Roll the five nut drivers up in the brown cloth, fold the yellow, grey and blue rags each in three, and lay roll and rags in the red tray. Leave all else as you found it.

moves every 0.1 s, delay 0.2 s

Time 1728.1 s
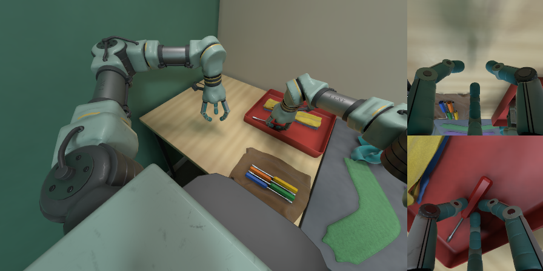C550 R581612359516595528455532417017t500478647i512507647m488507647e589543275 L510596357513599495509504600039t500528647i524486647m476486646e432538354

Ri494496499m506496499
Rt500504499i497498499m503498499
Rt500509496i493495495m507495495
Rt500514494i487492491m513492491
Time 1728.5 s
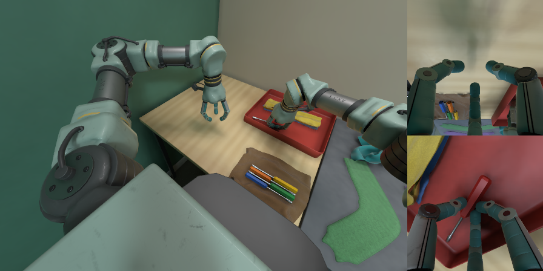C550 R581612359516595528455532417012t500476648i508505648m492505648e589543275 L510596357513599495509504600039t500528647i524486647m476486646e432538354

Rt500517493i484490488m516490488
hold
hold
hold
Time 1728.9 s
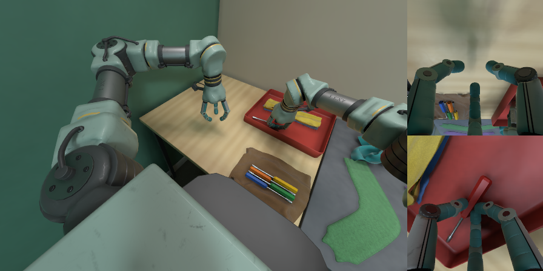C550 R581612359516595528455532417007t500479647i506505646m494505646e589543275 L510596357513599495509504600039t500528647i524486647m476486646e432538354

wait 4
R500496498
R500492498
R501487498
R501484498
R501484497
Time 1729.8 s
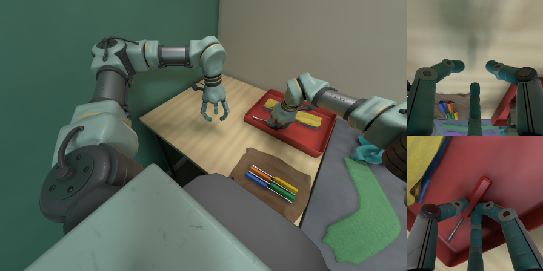C550 R581610359516595528455532417007t500480647i505505646m494505646e589543275 L510596357513599495509504600039t500528647i524486647m476486646e432538354

R500485497
R500485497
R500485497
R499486493500501500500
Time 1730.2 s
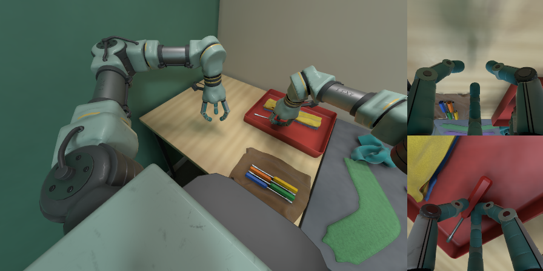C550 R582605359516595528455532417007t500480647i505505646m494505646e590540274 L510596357513599495509504600039t500528647i524486647m476486646e432538354

R498487489
R496488482500502500500
R494490476
R493493472500502501500
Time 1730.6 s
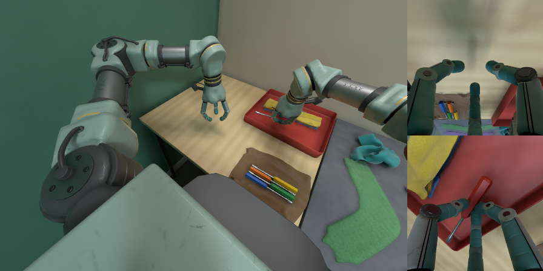C550 R581601357516595528454532417007t500480647i505505646m494505646e591536273 L510596357513599495509504600039t500528647i524486647m476486646e432538354

R493493471
R492493471499502501500
R492493470499502500500
R492493471499502500500
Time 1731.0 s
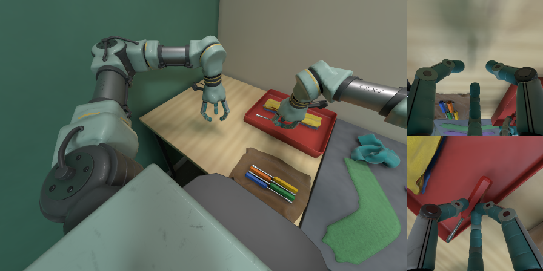C550 R579599348516595528452532418007t500480647i505505646m494505646e597532268 L510596357513599495509504600039t500528647i524486647m476486646e432538354

R492494471499502500500
R492495471499502501500
R492496470499502501500
R492498470499502501500
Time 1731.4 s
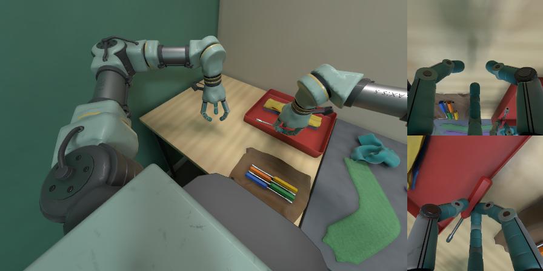C550 R576597337517595527450531419007t500480647i505505646m494505646e602528263 L510596357513599495509504600039t500528647i524486647m476486646e432538354

R492499470499502501500
R492500471499503501500
R492499471499503501500
R492499471
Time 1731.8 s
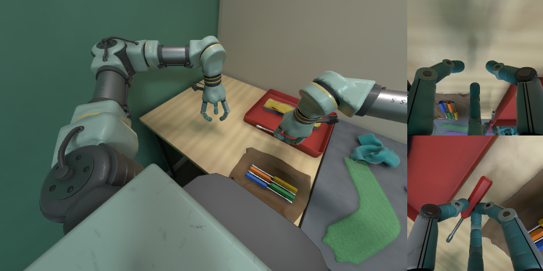C550 R573596327516595525448530420007t500480647i505505646m494505646e605526258 L510596358513599495509504600039t500528647i524486647m476486646e432538354

R492499470499502501500
R492500470499502501500
R492500470499503501500
R492500471499502501500
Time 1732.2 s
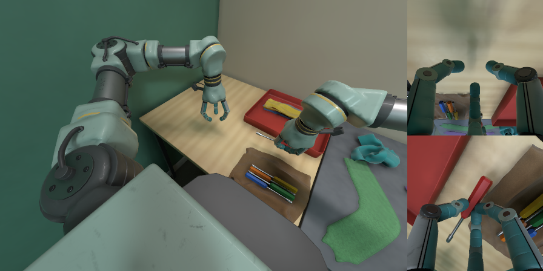C550 R570597317516596524445529422007t500480647i505505646m494505646e608525255 L510596358513599495509504600039t500528647i524486647m476486646e432538354

R492500471499502501500
R492500470499502501500
R492500470499503501500
R492499470
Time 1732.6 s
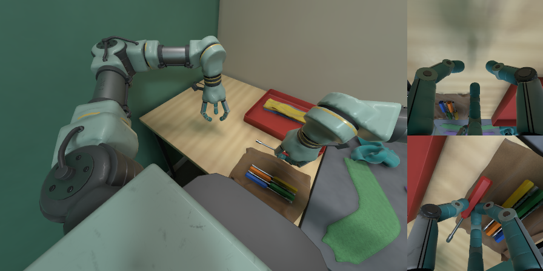C550 R567597307516596523443528423007t500480647i505505646m494505646e611524251 L510596358513599495509504600039t500528647i524486647m476486646e432538354

R492500471499502501500
R492501473499502501500
R494503476
R495506480
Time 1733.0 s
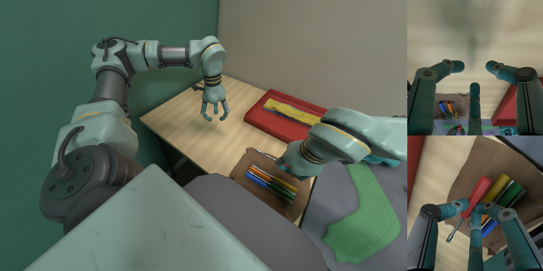C550 R564597297515596522440527424007t500480647i505505646m494505646e613524249 L510596358513599495509504600039t500528647i524486647m476486646e432538354

R496508484
R496511487
R497511490
R497511491
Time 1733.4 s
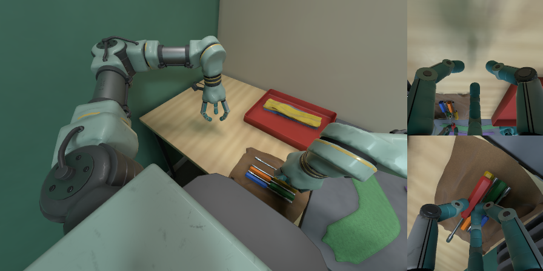C550 R562600290515597521439526425007t500480647i505505646m494505646e614525248 L510596358513599495509504600039t500528647i524486647m476486646e432538354

R498510492500501500500
R498508494
R499506496
R500504497
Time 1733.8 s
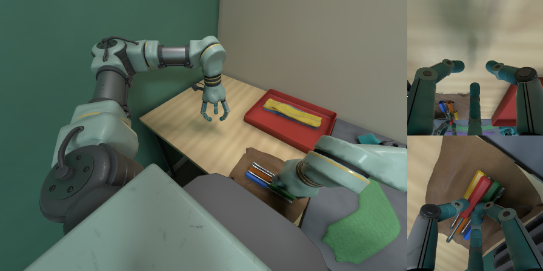C550 R561604287515597521439526425007t500480647i505505646m494505646e614528249 L510596358513599495509504600039t500528647i524486647m476486646e432538354

R500504497
R500504498
R500504498
R500504499
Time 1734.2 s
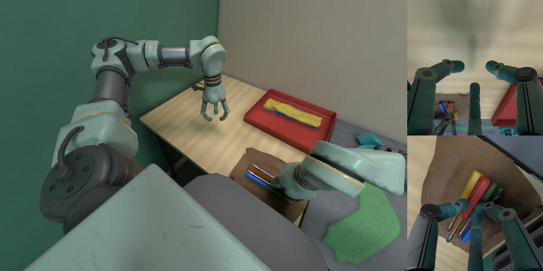C550 R561606287515597520438526426007t500480647i505505646m494505646e614530249 L510596358513599495509504600039t500528647i524486647m476486646e432538354

R500504499
hold
hold
hold
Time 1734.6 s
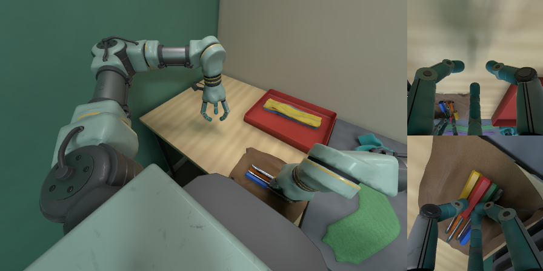C550 R561608287515597520438526426007t500480647i505505646m494505646e614532250 L510596358513599495509504600039t500528647i524486647m476486646e432538354

hold
hold
R500499499
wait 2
R500499499t500512495i488491491m512491491
Rt500507497i498497496m502496496
Rt500501500i509503500m491503500
Rt500499500i512505501m488505501
Ri512504501m488504501
Rt500499500i509503501m491503501
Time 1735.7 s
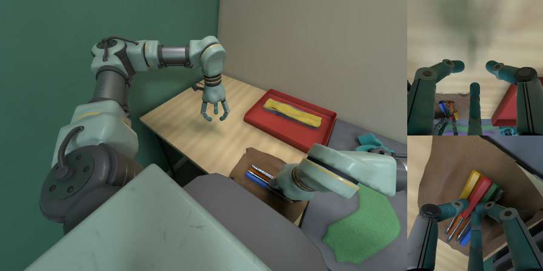C550 R561609287515597520438526426010t500480646i507507645m493507645e614532250 L510596358513599495509504600039t500528647i524486647m476486646e432538354

Ri506502501
Rm498501501
hold
hold
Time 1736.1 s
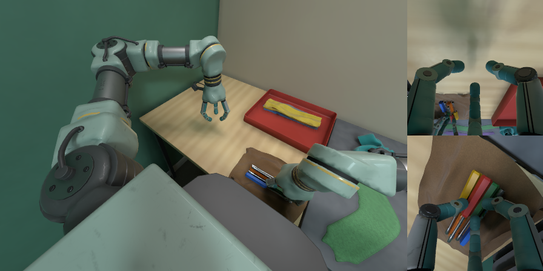C550 R561608287515597520438526426026t500479647i519510646m481511646e614532250 L510596358513599495509504600039t500528647i524486647m476486646e432538354

Rm501500500
Ri500501500
hold
hold
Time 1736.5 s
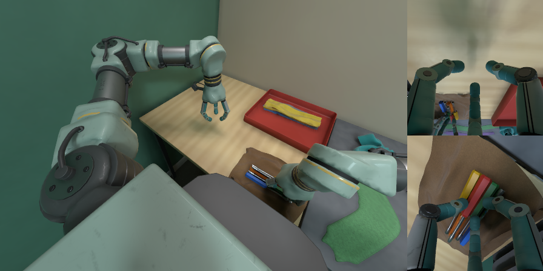C550 R561608287515597520438526426027t500479647i520511647m481511647e614532250 L510596358513599495509504600039t500528647i524486647m476486646e432538354

Ri499500501
R500498499t500498500i501501501m499501500
R500496499
R500494498i502502500
R499492498
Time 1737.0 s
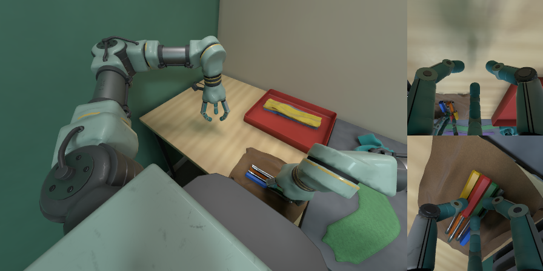C550 R561608287515597520438526426028t500478647i519511647m481511647e614532250 L510596358513599495509504600039t500528647i524486647m476486646e432538354

R499490497i500500499
R499489498
R500490498
R501490498500501501500
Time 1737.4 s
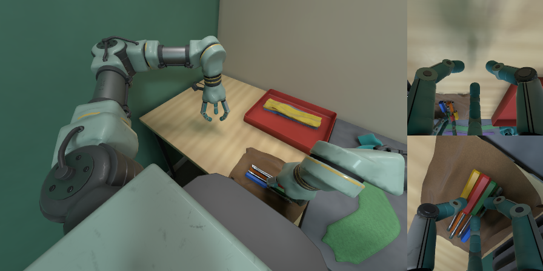C550 R560606286516597520438526426030t500477647i520512647m480511647e614530250 L510596358513599495509504600039t500528647i524486647m476486646e432538354

R503489498499502502500
R505488498499503503500
R506488498498504504500
R507488498498505504500
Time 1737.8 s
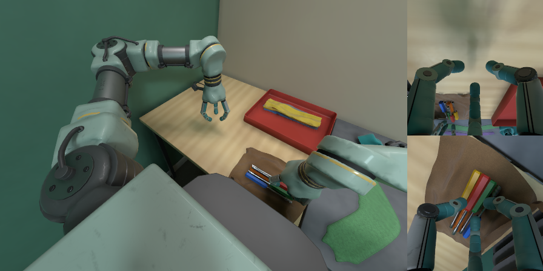C550 R561602286514597520437524426030t500477647i520512646m480511647e615528248 L510596358513599495509504600039t500528647i524486647m476486646e432538354

R508489499498505504500
R507489499499505503500
R506491499499504503500
R504493498499503502500
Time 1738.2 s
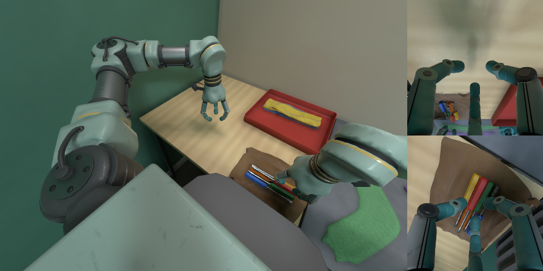C550 R563598286511598517432519430030t500477647i520512646m480511647e617527244 L510596358513599495509504600039t500528647i524486647m476486646e432538354

R503495498
hold
hold
R500499499
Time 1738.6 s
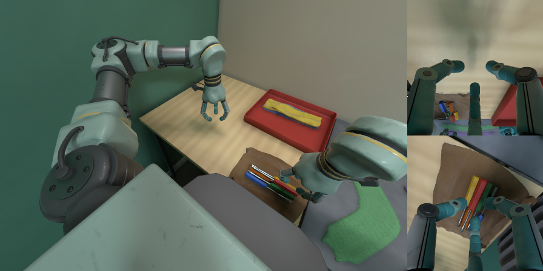C550 R565596286509598515429517432030t500477647i520512646m480511647e618527241 L510596358513599495509504600039t500528647i524486647m476486646e432538354

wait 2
R501499499500499500500t500495500i504502500m495503500 L502498497500502500500
R502499500499497500500 L504499495501505500500
R503499501499495500500m496502500 L507499492501508500500
R504499502498493500500 L509499490502510501500
R505499502498491500500 L511499488502512501500e515493503
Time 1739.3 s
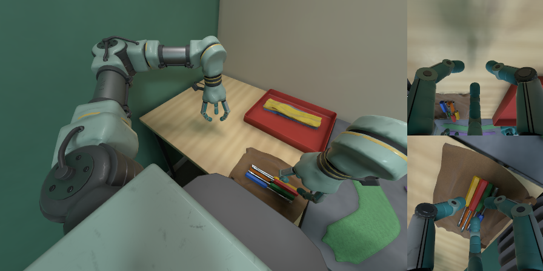C550 R565596286509598515430517431036t500473647i522513646m477513647e619527241 L511596357513599495511504599039t500528647i524486647m476486646e433538355

R507499503498489500500 L513499486502515501500
R508499503498488500500 L515499484502518501500
R508499504498487500500 L517500482503520501500
R508500505497486500500 L519500482503521501500
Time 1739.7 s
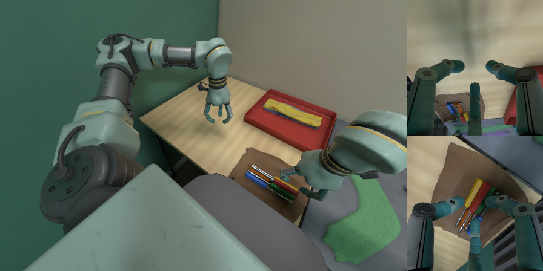C550 R567596287507599513437515424039t500472647i524514646m476514647e619526240 L514596354511599495526502597039t500528647i524486647m476486646e437536355

R508500505497485499500 L519500481503521501500
R509499506497484499500 L520500481503521501500
R509499505497485499500 L519500481503522501500
R509500505497485500500 L519500481503522501500
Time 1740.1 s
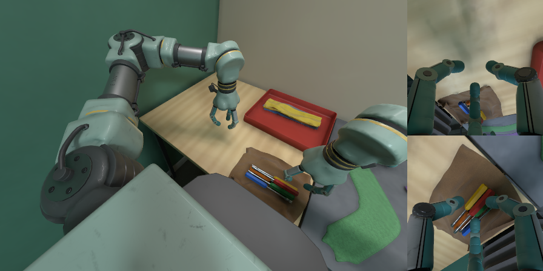C550 R570596289505599511451512413039t500472647i524514646m476514647e619525239 L520596348509600496549499587039t500528647i524486647m476486646e445534357

R508501504497486500500 L518500481502521501500
R507502504498485500500 L517501482502521501500
R507502504498485500500 L516502483501521501500
R506503504498485500500 L516503483501522501500
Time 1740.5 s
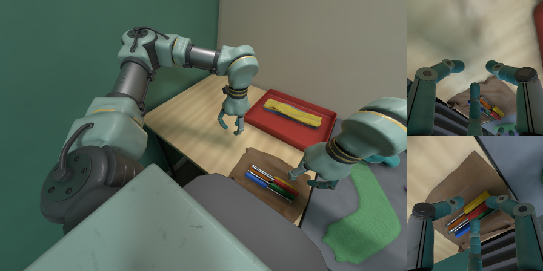C550 R573597291504600508469508405039t500472647i524514646m476514647e619525238 L527597341506600497571497571039t500528647i524486647m476486646e455533357

R507503504498485500500 L517503483501522501500
R506504504498485500500e500499501 L517504483501522501500
R506504503498485501500e500500501 L517503483501522501500
R506503504498485501500e499500502 L517503483501522501500
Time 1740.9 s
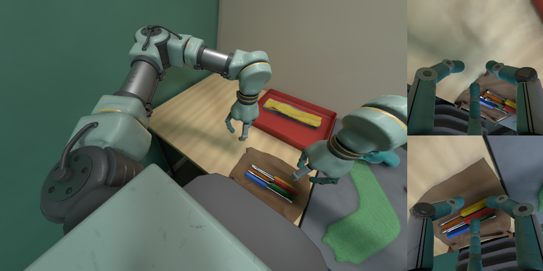C550 R575598293503600505487506401039t500472647i524514646m476514647e619525238 L533598335504600497587498549039t500528647i524486647m476486646e464532357

R506503504499485500500 L517503483502522500500
R506504504499485500500 L517503483502521500500
R506504504499485500500 L516503483501521501500
R506503504498486500500 L515503484501520501500
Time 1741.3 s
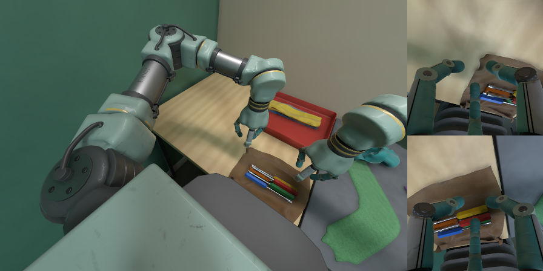C550 R578600295501600503506503400039t500472647i524514646m476514647e619525239 L539600330502600498597498523039t500528647i524486647m476486646e473531356

R505503503498487500500 L514503485501519501500
R505503503498489500500 L512503487501516500500
R503505502499490500500 L511504488501514500500
R502508501499493500500 L508507490501510500500
